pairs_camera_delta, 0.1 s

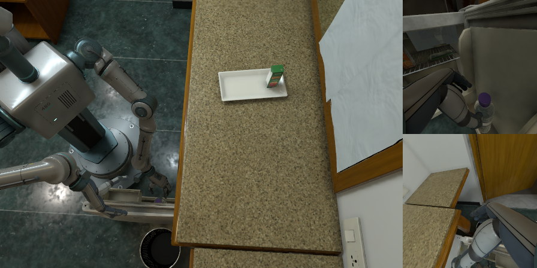R -249 201 901, 75 0 66, -2 100 3, 93, tips 15 -10 122, 21 103 119, 4 105 123, -13 105 119, -28 101 98. L -224 318 1480, -12 79 61, -97 -22 8, 62, tips 15 -10 122, 21 -86 123, 4 -88 123, -12 -87 120, -28 -87 105. Camera 1821, 0 -37 -93

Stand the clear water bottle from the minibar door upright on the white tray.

R: position x=+0 y=+0 z=+0 | L: position x=-3 y=+27 z=+11 rotation rx=+0.6 ry=+0.3 rz=-0.1 grip=-5 thumb thumb_x=+0 thumb_y=-1 thumb_z=+0 index index_x=+0 index_y=+4 index_z=+0 middle middle_x=+0 middle_y=+5 middle_z=+0 ring ring_x=+0 ring_y=+4 ring_z=+0 little little_x=+0 little_y=+4 little_z=+1
